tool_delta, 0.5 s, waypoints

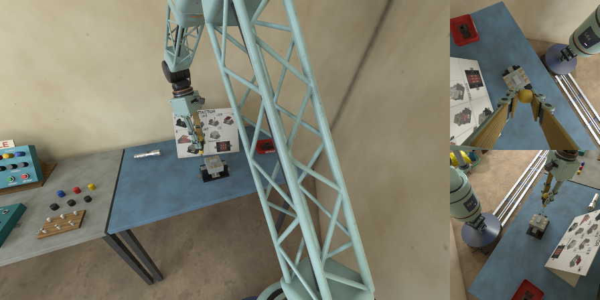R -128 484 688, 20 97 -10, -34 -3 -94, 31. Base. Head -20 38. Camera 725, 0 61 79, 100 0 0

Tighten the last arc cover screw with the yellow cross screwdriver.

R499501502493499539469
